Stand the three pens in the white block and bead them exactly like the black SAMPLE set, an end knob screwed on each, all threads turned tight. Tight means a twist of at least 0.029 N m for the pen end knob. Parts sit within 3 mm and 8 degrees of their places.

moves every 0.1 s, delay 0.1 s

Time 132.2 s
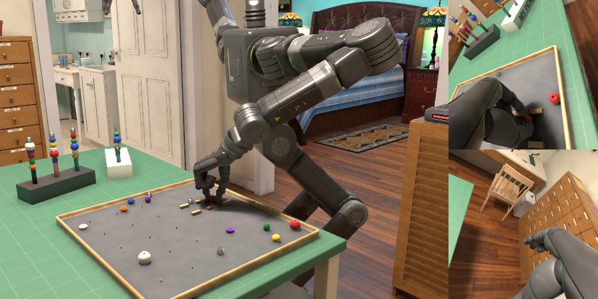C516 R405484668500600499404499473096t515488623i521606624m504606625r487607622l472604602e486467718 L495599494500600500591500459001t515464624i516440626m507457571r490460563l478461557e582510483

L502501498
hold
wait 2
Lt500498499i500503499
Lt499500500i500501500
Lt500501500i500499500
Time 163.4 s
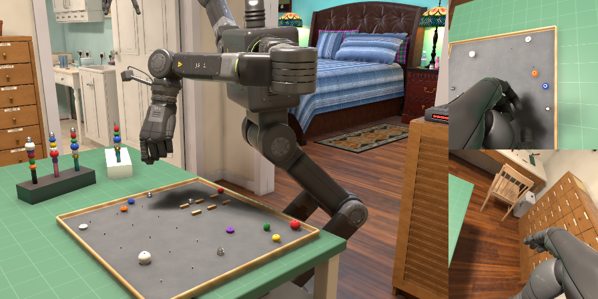C516 R405484668500600499404499473096t515488623i521606624m504606625r487607622l472604602e486467718 L465576496502592540517460590017t517476606i517431608m507456574r490460566l478460559e542520470

L543515468497477494500
L544514469497478494500
L544513470496478494500
L545513472495479494500
L546514473494479494500
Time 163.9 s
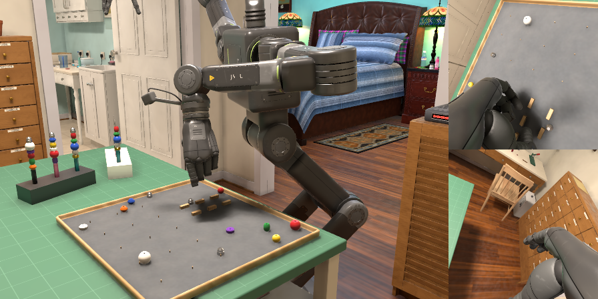C516 R405484668500600499404499473096t515488623i521606624m504606625r487607622l472604602e486467718 L489584480496594534475466591017t517476606i517431608m507456574r490460566l478460559e561520473

L547513474494479495500e533499511
L547512475493479495500e532500512
L547511476493479495500e530499513
L548510477492480495500e526495513
L548510478491480494500e525496513
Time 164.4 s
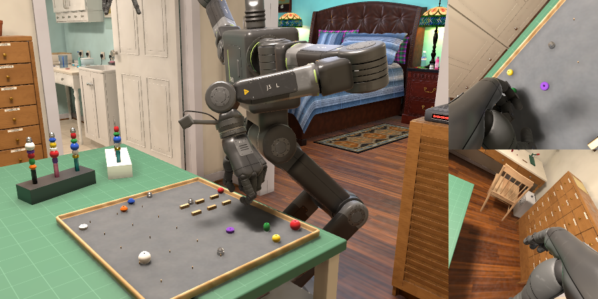C516 R405484668500600499404499473096t515488623i521606624m504606625r487607622l472604602e486467718 L515591467494598521440480577017t517476606i517431608m507456574r490460566l478460559e578519480

L548510479490480494500
L548511481489481494500
L540508485490484495500
L531508489492488496500
L518506493495493498500
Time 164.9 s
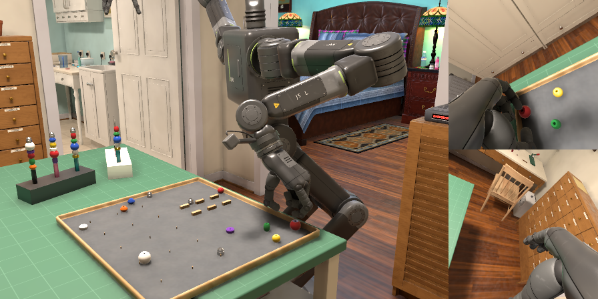C516 R405484668499600499404499473096t515488623i521606624m504606625r487607622l472604602e486467718 L538596458499600503418498557017t517476606i517431608m507456574r490460566l478460559e587516486

L509503497498496499500
L503500499499498499500
hold
hold
hold
hold
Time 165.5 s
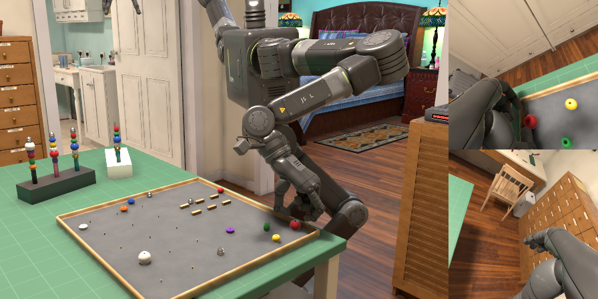C516 R405484668500600499404499473096t515488623i521606624m504606625r487607622l472604602e486467718 L540597457500600500416500554017t517476606i517431608m507456574r490460566l478460559e587515487

L498500501
L497500501
L497499501
L498499501
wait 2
L500505500
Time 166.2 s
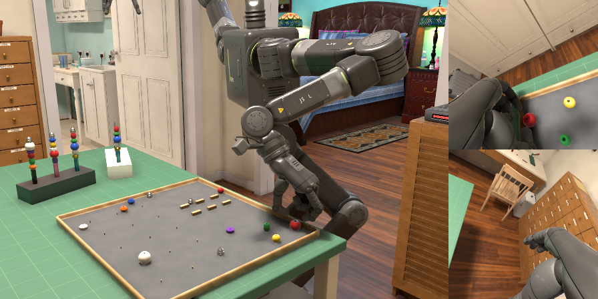C516 R405484668500600499404499473096t515488623i521606624m504606625r487607622l472604602e486467718 L540597458500600500416500554017t517476606i517431608m507456574r490460566l478460559e587516486

L500511500
L500512500
L499511500
L499508500
L499504500
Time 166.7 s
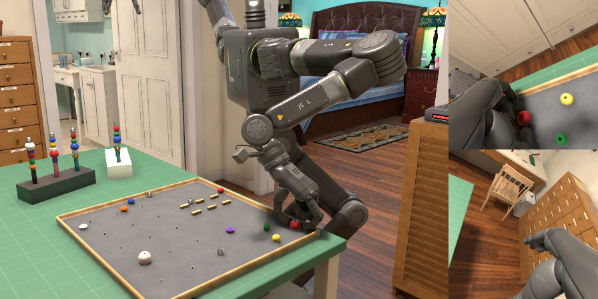C516 R405484668500600499404499473096t515488623i521606624m504606625r487607622l472604602e486467718 L540603458500600500416500554017t517476606i517431607m507456574r490460566l478460559e584516484

L500503501
hold
hold
Li499499501
Li499498501
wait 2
L501493501
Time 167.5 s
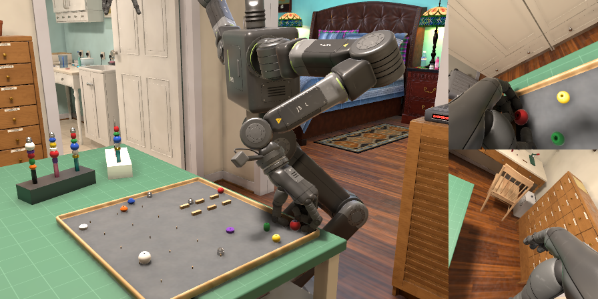C516 R405484668500600499404499473096t515488623i521606624m504606625r487607622l472604602e486467718 L540604457500600500416500555017t517476606i517431607m507456574r490460566l478460559e584516484

L501486501500500500500i498498501e510501506
L500483501500504500500
L499486500500508500500i500501500
L499492500500513500500i500501499
L499497500500517500500
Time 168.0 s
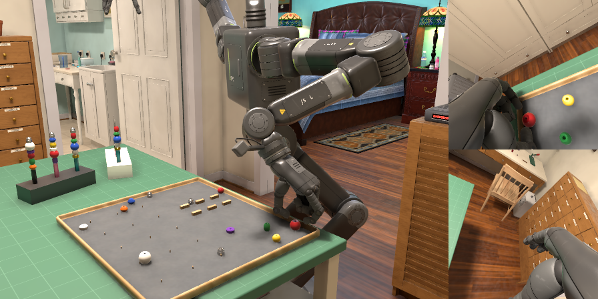C516 R405484668500600499404499473096t515488623i521606624m504606625r487607622l472604602e486467718 L540598458500600500421500561018t517476606i517430608m507456574r490460566l478460559e589515488

L499499500500519500500
L499499500500518500500
L499499500500515500500
L499499500500512500500
L499500500500508500500
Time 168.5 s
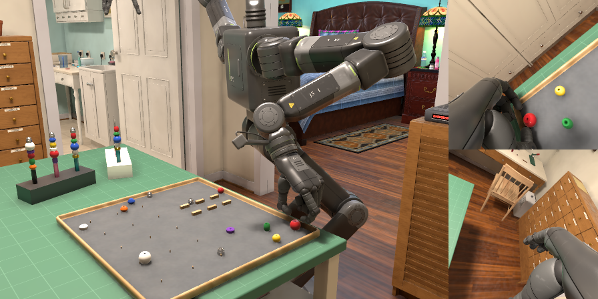C516 R405484668500600499404499473096t515488623i521606624m504606625r487607622l472604602e486467718 L540597458501600500443500582017t517476606i517430607m507456574r490460566l478460559e593511492

L499500500500504500500
hold
hold
L499505499
L500510499e499505498
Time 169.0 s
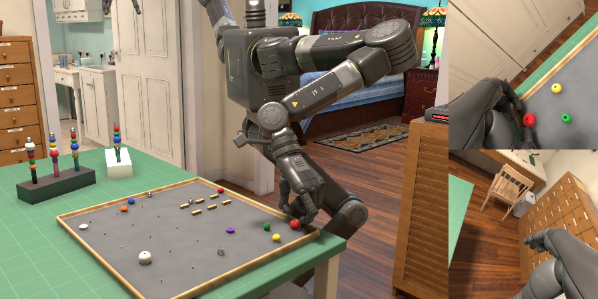C516 R405484668500600499404499473096t515488623i521606624m504606625r487607622l472604602e486467718 L540598457501600500448500585017t517476606i517430607m507456574r490460566l478460559e593511492

L500512499
L499511500
L498508501
L499505500
L500503500
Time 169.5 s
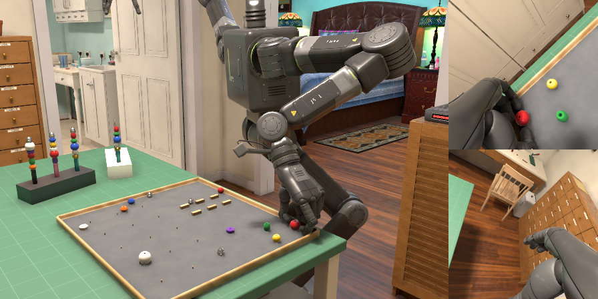C516 R405484668500600499404499473096t515488623i521606624m504606625r487607622l472604602e486467718 L540603457501600500448500585017t517476606i517431607m507456574r490460566l478460559e591512490

Li500499501
hold
Li499498501
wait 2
Li499497501
L501500500
hold
L501501500i499497501
Li499496501
hold
Lt500500501
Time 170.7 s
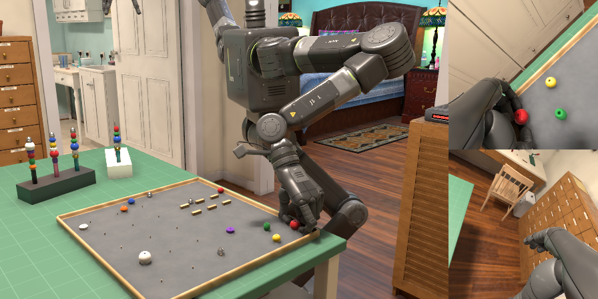C516 R405484669500600499404499473096t515488623i521606624m504606625r487607622l472604602e486467718 L540603458501600500448500585017t517476607i517431607m507456574r490460566l478460559e591512490

hold
Lt501497500i500501501
Lt501495500i501504501
L501501499
Lt500497500i500505500
Lt500498500i500505500
Li500505500
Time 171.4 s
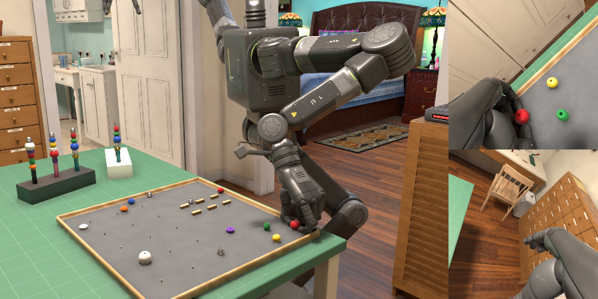C516 R405484668500600499404499473096t515488623i521606624m504606625r487607622l472604602e486467718 L541604457501600500448500585010t518471607i518437607m507456574r490460566l478460559e591512490

Lt499501500i500501500
Lt500498499i501502499m500500498r500500498l501500498
Lt500497498i501503498m500500497r500500497
Lt500495498i500504499m500500497l501500497
Li500505499m500500497r500500497
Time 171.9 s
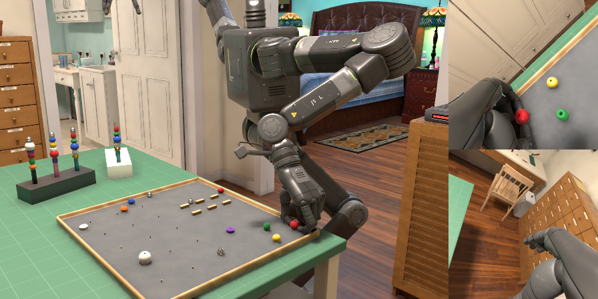C516 R405484668500600499404499473096t515488623i521606624m504606625r487607622l472604602e486467718 L541604457501600500448500585008t518470606i518438607m507456572r490460563l479460557e591512490

Lm500500497r500500497l500500498
Lm500500497l500500498
Lm500500497r500500497l500500498
L499496501
L499491501m500500497r500499497l500499498
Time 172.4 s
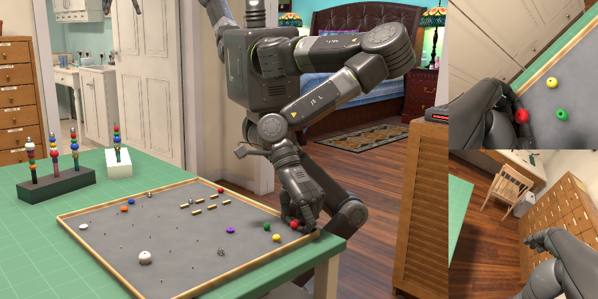C516 R405484668500600499404499473096t515488623i521606624m504606625r487607622l472604602e486467718 L540603457501600500448500585007t518469606i518437608m507456567r491460559l479460554e592512490

L496483500501501501500t500498499m500500497l500499498
L490478501501503501500t501500500i500504499m500499498r499499499
L474477505503508501500m500500501r499499501l500500501
L458478507505513502500
L450480509506515503500t499500499m500500502r500500502e486509487
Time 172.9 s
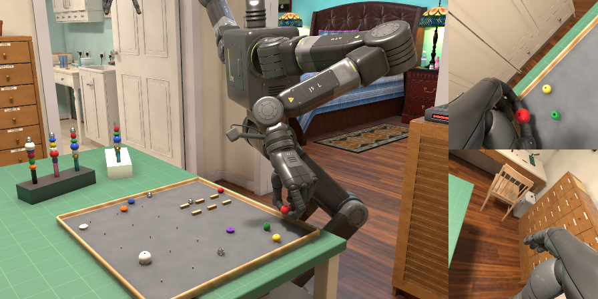C516 R405484668499600499404499473096t515488623i521606624m504606625r487607622l472604602e486467718 L530593459498600505457495590008t519470607i518438608m507456566r490459558l478459553e591511490

L448481511506516503500
L449482513505516503500
L450483514505516503500
L450482516504517503500t500499500i500503498m500501501r500500501l501500501
L451482518504517503500
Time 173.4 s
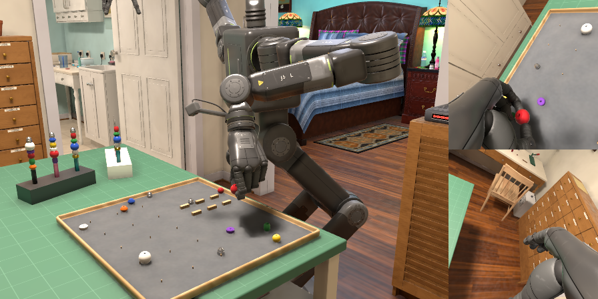C516 R405484668500600499404499473096t515488623i521606624m504606625r487607622l472604602e486467718 L504584465496599515486485598008t518471606i518438608m507456567r490459560l478459554e580516481

L451482520504517503500
L452482521503517503500
L453482523503517503500
L454482524503517503500
L455482526502517503500
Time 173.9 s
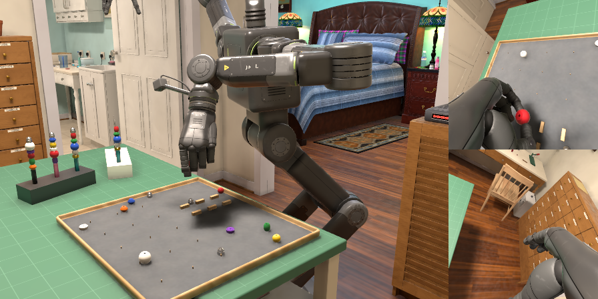C516 R405484668500600499404499473096t515488623i521606624m504606625r487607622l472604602e486467718 L479574477497598522518479596008t518471607i518438608m507457568r490459560l479459555e562519473

L456482528501518503500
L457483529501518503500
L458483531501518503500
L461484533500518503500
L462484535500519503500e460497500
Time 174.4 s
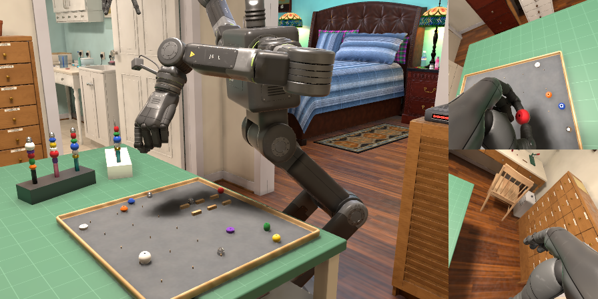C516 R405484668500600499404499473096t515488623i521606624m504606625r487607622l472604602e486467718 L456565492500597524549480585008t518471607i518438608m507457568r490459560l479459555e541521470

L464485536500518503500
L466486536499518504500
L468489537498518503500
L470489539498519503500
L473491540498518503500e465496509
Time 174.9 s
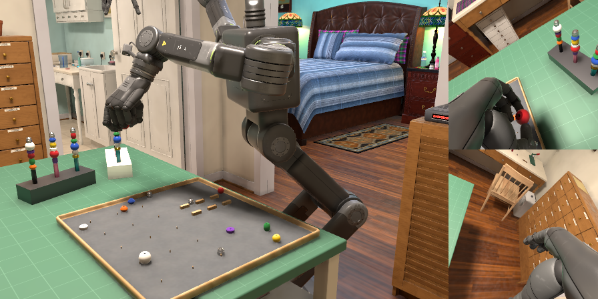C516 R404484668500600499404499473096t515488623i521606624m504606625r487607622l472604602e486467718 L438559511503598521576485564008t518471607i518438608m507457568r490459560l479459555e520520472

L475492541498518503500e465496511
L478494541497518503500e467497512
L479496542497518503500e467498514
L482497542496518504500
L484499542496518503500
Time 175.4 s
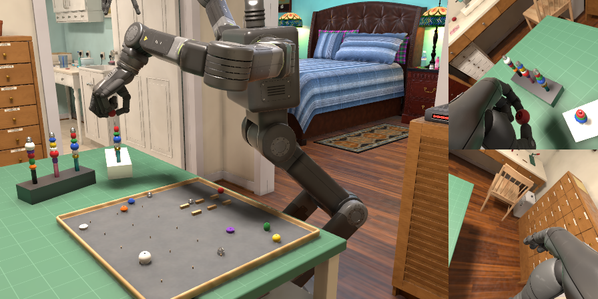C516 R404484668500600499404499473096t515488623i521606624m504606625r487607622l472604602e486467718 L425556532504599514593492536008t518471607i518438608m507457568r490459560l479459555e501518478

L487502543496518503500
L489504543496518503500
L492507544495517503500e473501519
L494509543495517503500e474500521
L496510536496514503500
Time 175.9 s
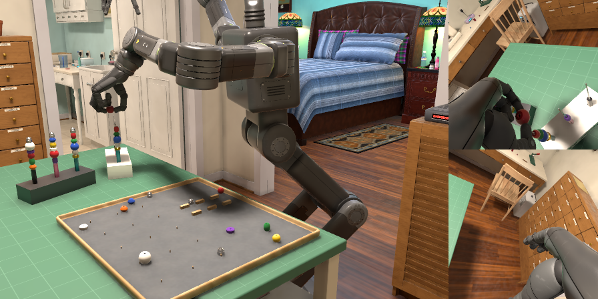C516 R404484669500600499404500473096t515488623i521606624m504606625r487607622l472604602e486467718 L418560555502600504600498505008t518471607i518438608m507457568r490459560l479459555e486519488

L498511527497511502500
L500509516498507502500
L501505508499504501500
hold
L501499500
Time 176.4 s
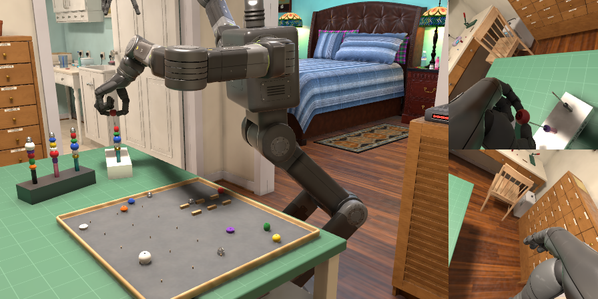C516 R404484669500600499404500473096t515488623i521606624m504606625r487607622l472604602e486467718 L417564563500600500600500493008t518471607i518438608m507457568r490459560l479459555e481521492

hold
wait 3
L502499498
L503499498
hold
hold
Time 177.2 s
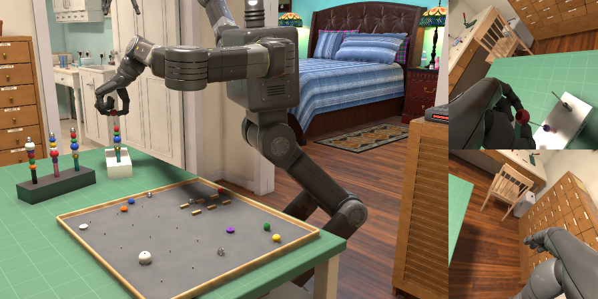C516 R404484669500600499404500473096t515488623i521606624m504606625r487607622l472604602e486467718 L418563563500600500600500493008t518471607i518438608m507457568r490459560l479459555e481520492

L501499499
L502501498
L502503498
L502504498
L502504499
L502504499
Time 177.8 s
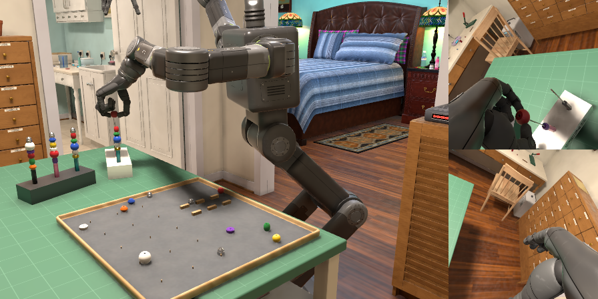C516 R404484669500600499404500473096t515488623i521606624m504606625r487607622l472604602e486467718 L418565563500600500600500493008t518471607i518438608m507457568r490459560l479459555e482521492

L501504499
L501504499
L501504499
L501503499
hold
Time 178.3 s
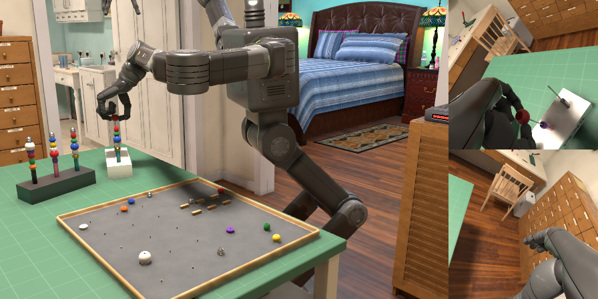C516 R404484669500600499404500473096t515488623i521606624m504606625r487607622l472604602e486467718 L418567563500600500600500493008t518471607i518438608m507457568r490459560l479459555e482523491

hold
L500505499
L500511499
L500518500
L500522500e500509501
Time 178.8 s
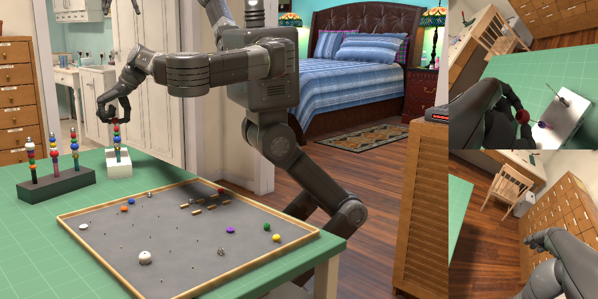C516 R404484669500600499404500473096t515488623i521606624m504606625r487607622l472604602e486467718 L418571563500600500600500493008t518471607i518438608m507457568r490459560l479459555e482526492

L501523500
L501519499
L501513499
L500506499
L500502499
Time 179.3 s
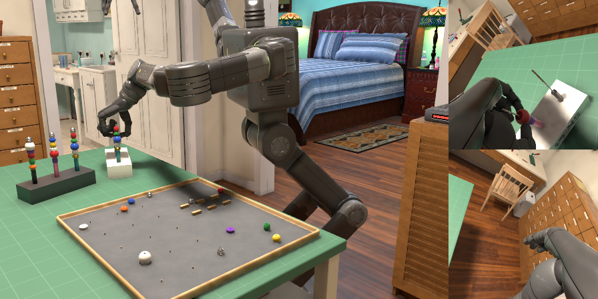C516 R404484669500600499404500473096t515488623i521606624m504606625r487607622l472604602e486467718 L418581563501600500600499493008t518471607i518438608m507457568r490459560l479459555e482530492

hold
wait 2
Li500501499
Lt500500499i500501500
Lt500501500i500499500
Lt500502500i500499500
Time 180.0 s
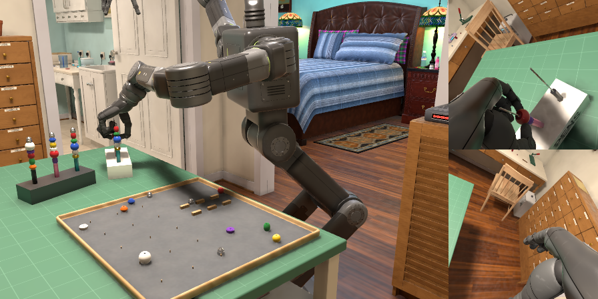C516 R404484669500600499404500473096t515488623i521606624m504606625r487607622l472604602e486467718 L418581563500600500600500493009t518471607i518437608m507457568r490459560l479459555e482530492

Lt500503500i500498499
Lt500504501i500497500
Lt499504500i499495500m500500503r500500502l500500502
Lt499502500m500500504r500501503
Lm500500505r500501504
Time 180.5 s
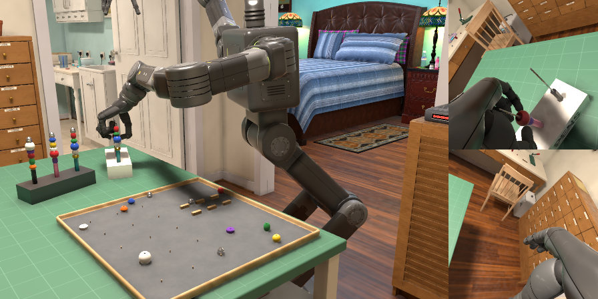C516 R404484669500600499404500473096t515488623i521606624m504606625r487607622l472604602e486467718 L418581563500600500600500493016t517476607i517433608m507457569r490459562l479459556e482530492

Lt500499500l500500502
Lm499500502r500500502
hold
L501495499m500500501r500500501l500501501
L501488499
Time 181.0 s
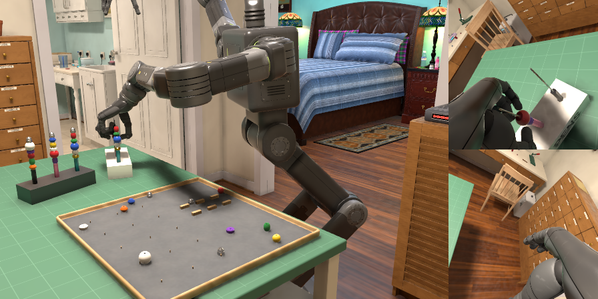C516 R404484669500600499404500473096t515488623i521606624m504606625r487607622l472604602e486467718 L418581563500600500600500493016t517475607i517431608m506457574r490460565l478460558e482530492

L501478499
L501468500l501501501
L501463493
L502464481500502500500e511479489
L502471467500503500500e521483481
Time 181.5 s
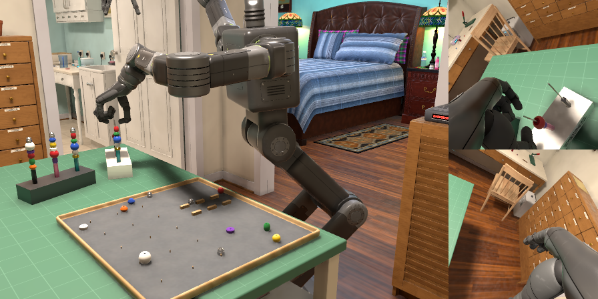C516 R404484669500600499404500473096t515488623i521606624m504606625r487607622l472604602e486467718 L418565559500600500600500492016t517475607i517431608m507457574r490460566l479461560e484522489

L503483456500504500500e530492476
L503496449500504500500e536500474
L503505448500504500500
L503510449500505500500
L502514449500506500500
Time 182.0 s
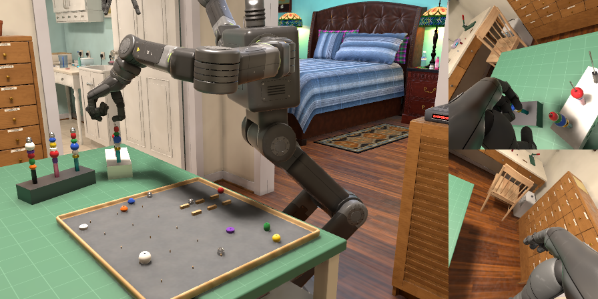C516 R404484668500600499404500473096t515488623i521606624m504606625r487607622l472604602e486467718 L420564534500600499599500484016t517475607i517431608m507457574r490460566l479461560e502521478

L502517450500506500500
L502519452500506500500
L503520452500506500500
L503522452500506500500
L502522453500506501500
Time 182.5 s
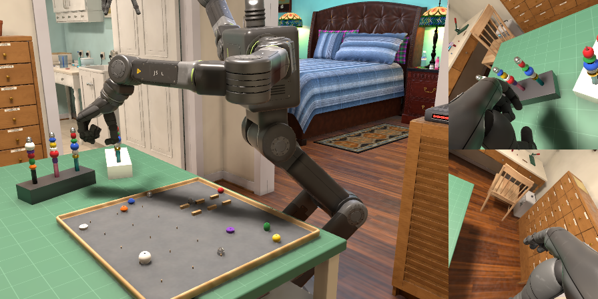C516 R404484668500600499404500473096t515488623i521606624m504606625r487607622l472604602e486467718 L422574509500600500596499473016t517475607i517431608m507457574r490460566l479461560e517526472

L502523454500506501500e514504496
L502523454500506500500e508504498
L502523454500506500500e505506499
L502522454499506500500
L503523453499506500500
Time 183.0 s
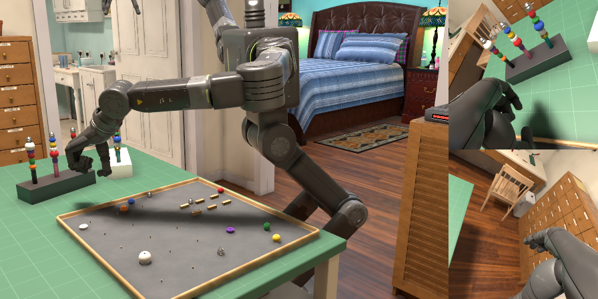C516 R404484668500600499404500473096t515488623i521606624m504606625r487607622l472604602e486467718 L423587484500600500593500463016t517475607i517431608m507457574r490460566l479461560e521529472

L502521453500505500500
L503521453500505500500
L502517457499504501500
L502511464499503501500
L501506475499502500500
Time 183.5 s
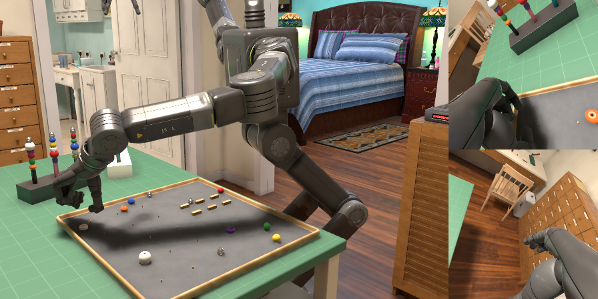C516 R404484668500600499404499473096t515488623i521606624m504606625r487607622l472604602e486467718 L425597461500600500590500456016t517475607i517431608m507457574r490460566l479461560e517535474

L501502486
L500500494
L500499498
hold
hold
hold
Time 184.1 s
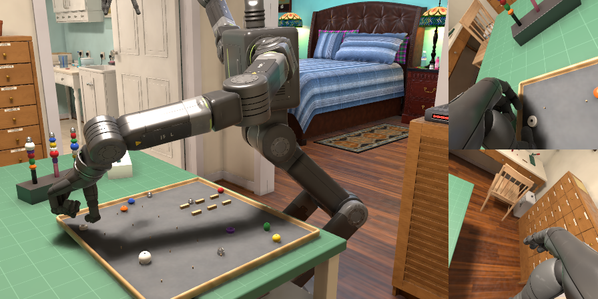C516 R404484668500600499404500473096t515488623i521606624m504606625r487607622l472604602e486467718 L425597457500600499589500455016t517475607i517431608m507457574r490460566l479461560e514536474

hold
L500499502
hold
hold
hold
L501505501t500498499i500502499
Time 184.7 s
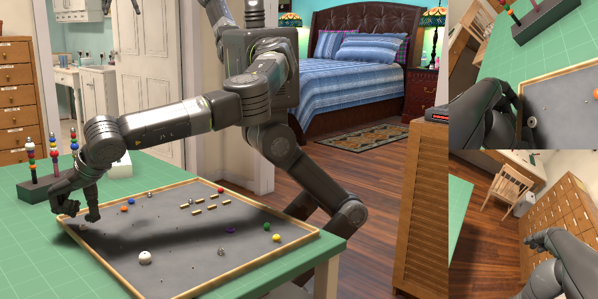C516 R404484668500600499404500473096t515488623i521606624m504606625r487607622l472604602e486467718 L425597457500600499589500455016t517475607i517431608m507457574r490460566l479461560e514536474

L502510501t500496498i500504498m500500498r500500498l500499498
L501512501t500499500i500501500m499500500r500499500l500499500
L501511500t500497499i500502499m500500499r500500499l500500499
L500508500t500501501i500500501m500500501r500500501l500500501
L501504500i500499501
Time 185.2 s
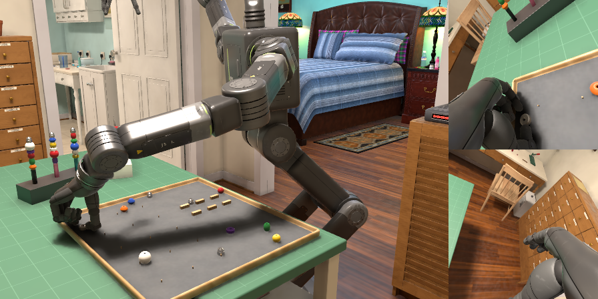C516 R404484668500600499404500473096t515488623i521606624m504606625r487607622l472604602e486467718 L425603457500600499589500455011t517472606i517434607m506457573r490460565l479461559e514538475

L500501500i500499501l500500501
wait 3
Li499499501
Lt501497500i500502501
Lt500495500i500504501
Li500505501
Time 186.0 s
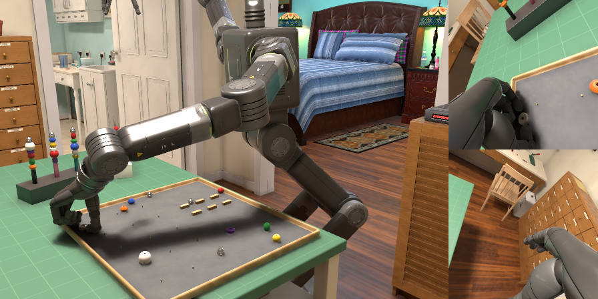C516 R404484668500600499404500473096t515488623i521606624m504606625r487607622l472604602e486467718 L425604457500600499589500455011t517472607i517434608m506457574r490460566l479461559e513538475

Lt500497500i501505500
Lt500498500i500505500
Li500505500
Lt500501499i500501499
Lt501498498i501503498m500500498r500500498l500500498
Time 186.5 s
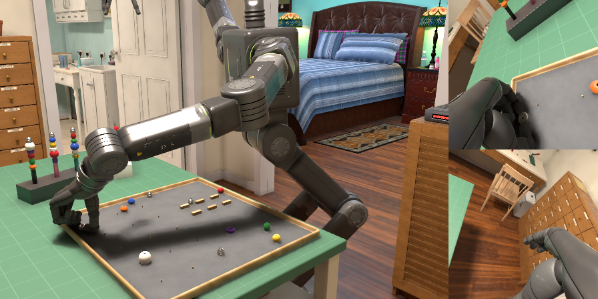C516 R404484668500600499404500473096t515488623i521606624m504606625r487607622l472604602e486467718 L425603457500600499589500455005t517469607i518440608m506457574r490460566l479461559e513538475

L501501500m500500497r500500497l501500497
Lt501495498i501504499m500500497
Lm500500497r500500497l501499497
Li501505499m500500497r500500497
Lt500497499m500500497l500500498
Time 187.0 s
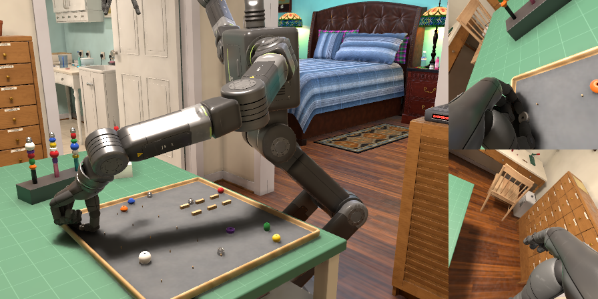C516 R404484668500600499404500473096t515488623i521606624m504606625r487607622l472604602e486467718 L425604457500600499589500455004t518467606i519440607m506457570r490460562l479460556e513538475

L501499501m500500497r500500497l500500498
L501496501e500495499
L501491501i500505498m500500497r500499497l500499498e501492498
L500482503
L500475509t500496498i500506498m500499497l500499498
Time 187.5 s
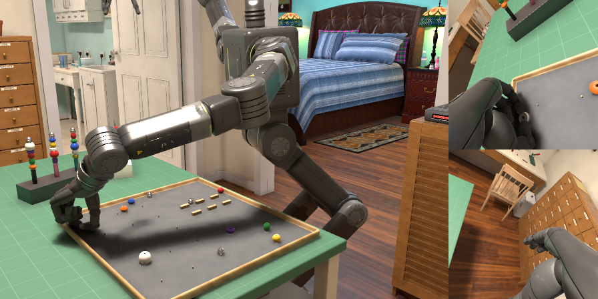C516 R404484668500600499404500473096t515488623i521606624m504606625r487607622l472604602e486467718 L426601458500600499589500455004t518467606i519441608m506457565r491459558l479459553e514536475

L499470524r499499499
L499469538
L498470546
L498471547m500499499r500499499
L498473548
